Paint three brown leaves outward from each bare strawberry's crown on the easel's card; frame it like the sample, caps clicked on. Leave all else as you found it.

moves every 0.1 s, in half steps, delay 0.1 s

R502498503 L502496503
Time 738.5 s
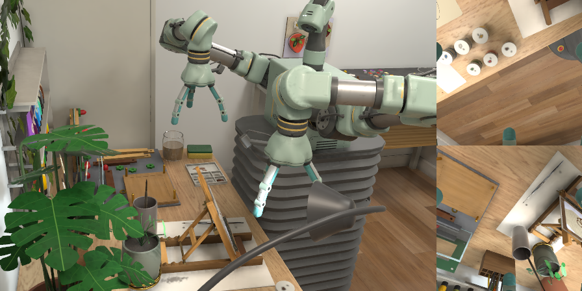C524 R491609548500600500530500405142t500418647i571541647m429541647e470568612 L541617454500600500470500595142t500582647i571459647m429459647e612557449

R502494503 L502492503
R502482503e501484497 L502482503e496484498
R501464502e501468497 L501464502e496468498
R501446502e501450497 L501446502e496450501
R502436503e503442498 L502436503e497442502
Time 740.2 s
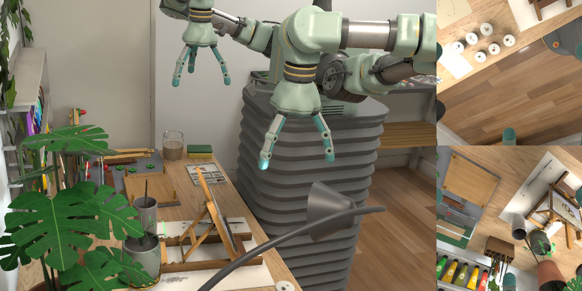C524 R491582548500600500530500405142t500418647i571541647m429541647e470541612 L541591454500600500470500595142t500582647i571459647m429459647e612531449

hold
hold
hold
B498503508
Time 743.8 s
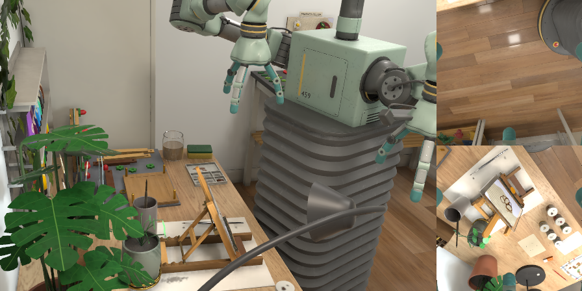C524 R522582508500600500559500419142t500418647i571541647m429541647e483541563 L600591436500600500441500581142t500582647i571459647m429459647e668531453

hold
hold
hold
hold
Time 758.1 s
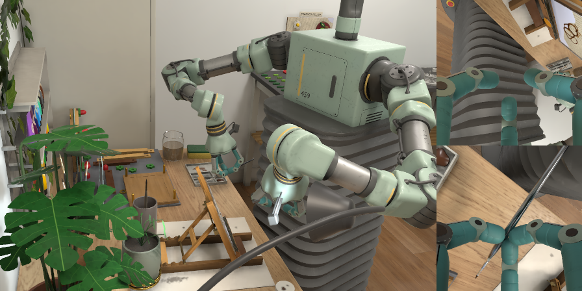C524 R517662561527596506541494409004t500486632i507504633m493505633e472604621 L542625463507580559402518487017t500521642i513493640m487493640e605600433

Lt500525509i526483512m474484512
Lm475484510
R501498503
Lt500502500
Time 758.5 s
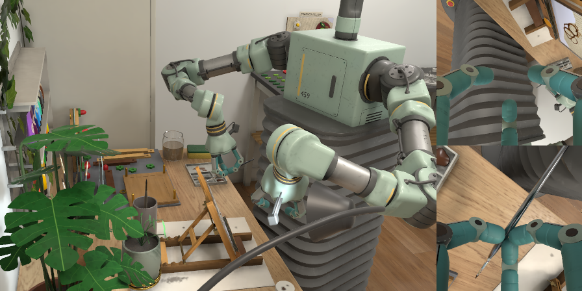C524 R517662561527596506541494409004t500486632i507504633m493505633e472604621 L542625463507580559403518487048t500534646i527484646m473484646e605600433

hold
Lt500501500
Le501488496
Le505474491
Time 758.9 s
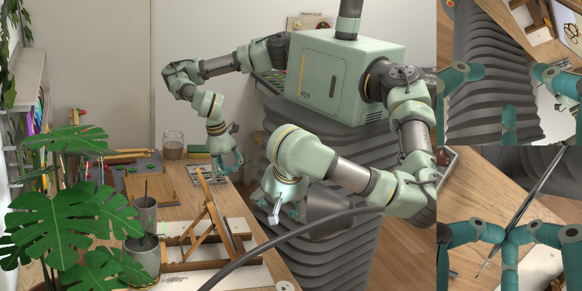C524 R517662561527596506541494409004t500486632i507504633m493505633e472604621 L542625463507580559402518487057t500536647i532481647m468481646e605600433

Le509458486
Le509452486
Le509448486
Le508446488
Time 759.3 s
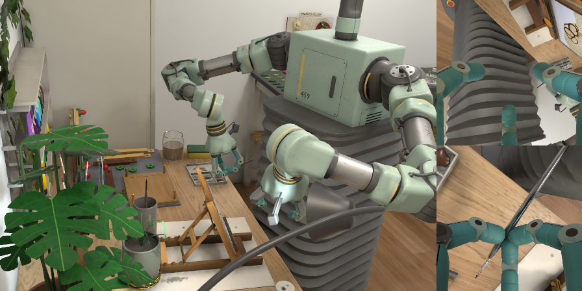C524 R517662561527596506541494409004t500486632i507504633m493505633e472604621 L542625463507580559403518487058t500537647i532481647m468481646e607595431

Le506446489
Le505444491
Le502442492
Le496442494
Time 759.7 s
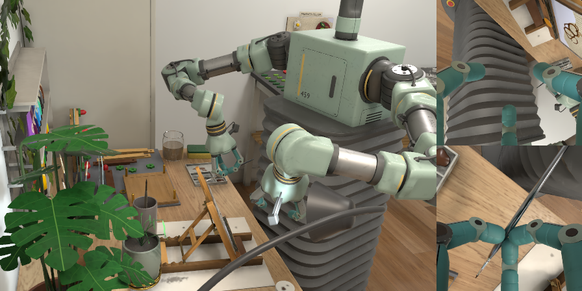C524 R517662561527596506541494409004t500486632i507504633m493505633e472604621 L542625463507580559403518487058t500537647i532481647m468481646e609585429

Le495444496
Le492444498
Re501500498 Le492442499
Le489440503
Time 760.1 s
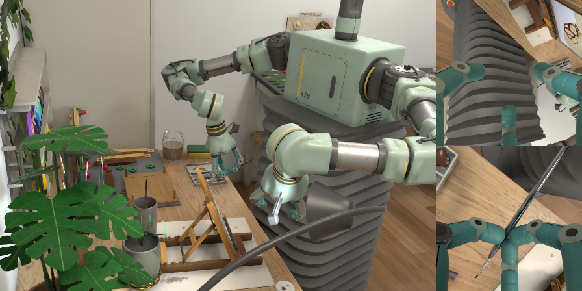C524 R517662561527596506541494409004t500486632i507504633m493505633e472604621 L542625463507580559403518487058t500537647i532481647m468481646e609575428

Le486444504
Le487440506
Le480440508
Le482448509
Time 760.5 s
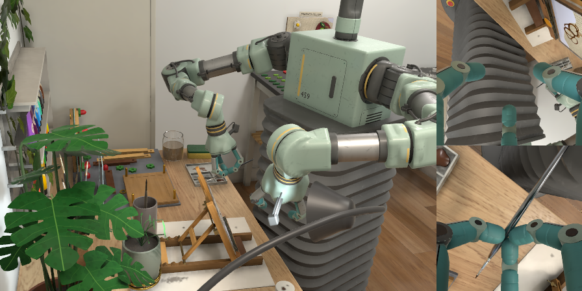C524 R517662561527596506541494409004t500486632i507504633m493505633e472604621 L542625463507580559403518487058t500537647i532481647m468481646e608565429

hold
hold
hold
R509496538508494488500 L482502503501496498500
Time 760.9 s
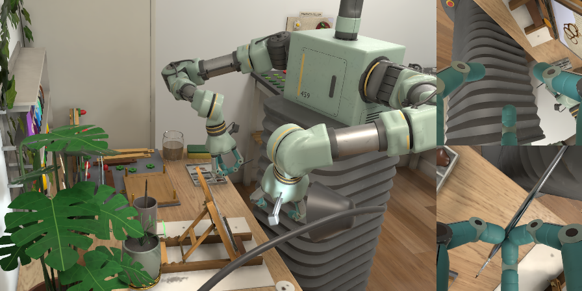C524 R517662561527596506541494409004t500486632i507504633m493505633e472604621 L542625463507580559403518487058t500537647i532481647m468481646e607558430

R516494574516486476500 L461506502501492498500
R520494607525482468500 L445510501501490496500
R521494612526480466500 L441508502501490496500
R523494612526480466500 L441510500501490496500
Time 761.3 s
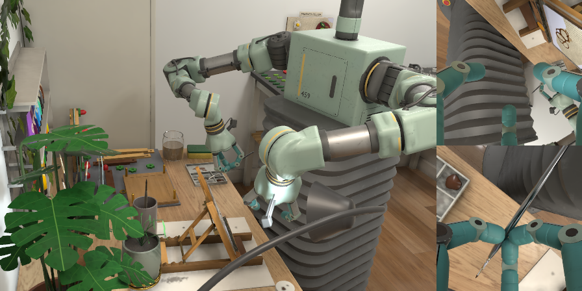C524 R519662571537592515546497411004t500486632i507504633m493505633e473602628 L537626463505580560403519483058t500537647i532481647m468481646e602559430

R523494610526480466500 L441508500501488496500
R524496609526480466500 L444510499501488496500
R522496602525480468500 L444508499501488498500
R515498570518486478500 L444510499501488498500
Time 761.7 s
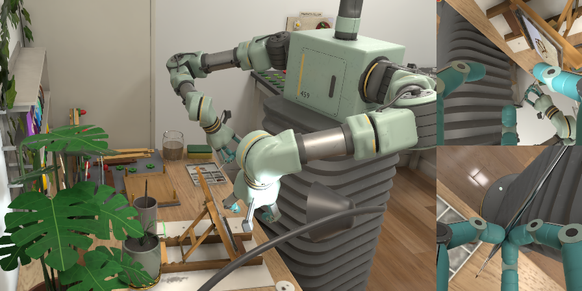C524 R523661591551579534556499417004t500486632i507504633m493505633e475600637 L526628462504579561405522477058t500537647i532481647m468481646e592562433

R510498535 L444510499501488498500
R504498508 L444510499501488496500
L448510498501490496500
L465506499
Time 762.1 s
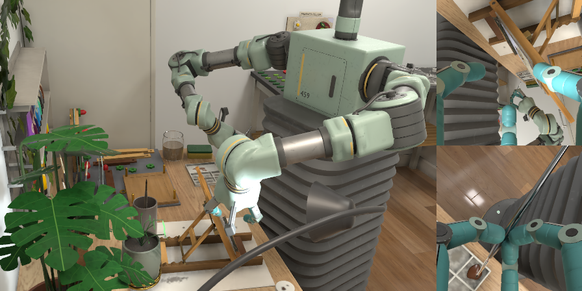C524 R525660600556571543561500421004t500486632i507504633m493505633e476599640 L516631462501579562407524471058t500537647i532481647m468481646e583565436

hold
L499498502
hold
hold
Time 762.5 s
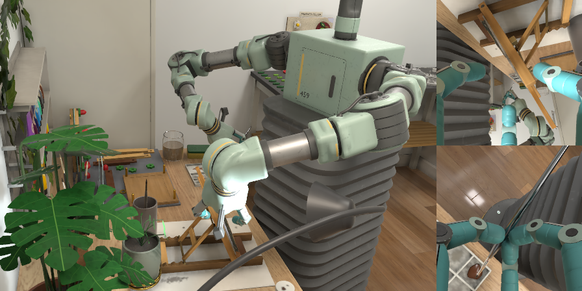C524 R525660600556571543561500421004t500486632i507504633m493505633e476599640 L511632462500578562409525469058t500537647i532481647m468481646e578566438

hold
hold
L503498499
R503500499 L505498497
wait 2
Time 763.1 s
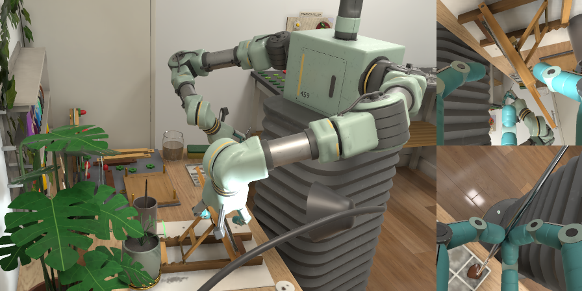C524 R525660600556571543561500421004t500486632i507504633m493505633e476599640 L511632462500578562408525469058t500537647i532481647m468481646e578566438

hold
hold
R502516501
R504534501
R504546501
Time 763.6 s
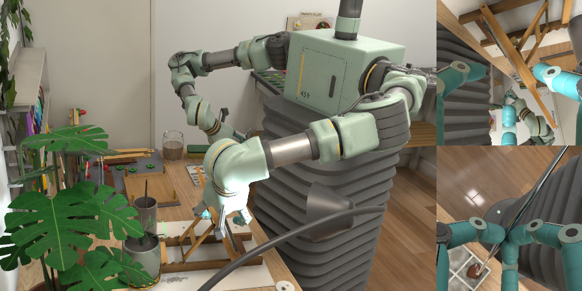C524 R525661600556571543561500421004t500486632i507504633m493505633e476599640 L511632461500578562408525469058t500537647i532481647m468481646e578566438

R504544501
R502534501
R502524501
R502516501
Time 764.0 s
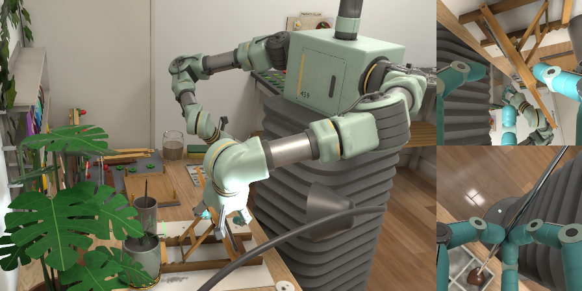C524 R525669600556571543561500421004t500486632i507504633m493505633e477603639 L511632461500578562408525469058t500537647i532481647m468481646e578566438

R502512501
hold
hold
hold
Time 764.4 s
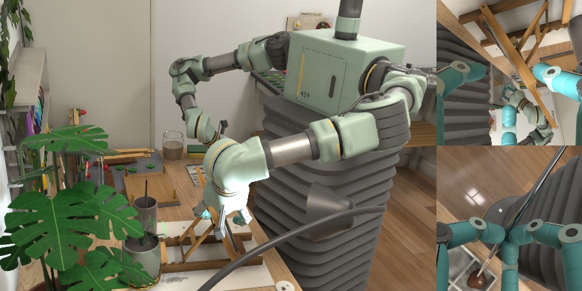C524 R525672600556571543561500421004t500486632i507504633m494505633e477605638 L511632461500578562408525469058t500537647i532481647m468481646e578566438

R502484501
R502466501
R502436501
R503416497
